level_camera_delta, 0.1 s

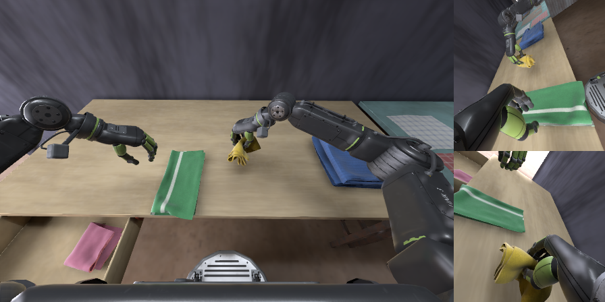R 58 436 411, 1 100 -1, -89 1 46, 14, tips 14 35 123, 21 64 126, 4 63 126, -12 59 122, -28 57 109. L -265 377 296, 1 100 1, -91 1 -41, 27, tips 15 -25 124, 21 -68 126, 4 -68 125, -13 -69 122, -28 -71 110. Base. Head 0 49. Camera 1358, 0 75 66, 100 0 0

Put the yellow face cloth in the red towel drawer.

R514497501501517500487t504530487i499479492m501488495r500495498l500500500 L500500500500500500501t500501500i500499499m500499500r500500500l500500500 B500500500
